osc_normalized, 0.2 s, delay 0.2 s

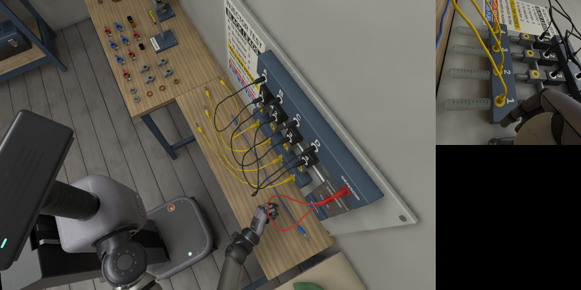R 509 -200 919, 88 -9 -46, 38 72 59, 9, tips 13 24 104, 13 55 105, 6 36 62, -8 34 55. Base. Camera 342 -255 1819, 10 38 -92, 89 -44 -8

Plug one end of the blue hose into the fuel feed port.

[-0.006, -0.056, 0.000, -0.034, 0.117, -0.190, 0.76, 0.000, 0.000, 0.000, 0.000, 0.000, 0.000, 0.000, 0.000, 0.000, 0.000, 0.000, 0.000, 0.000, 0.000, 0.000]
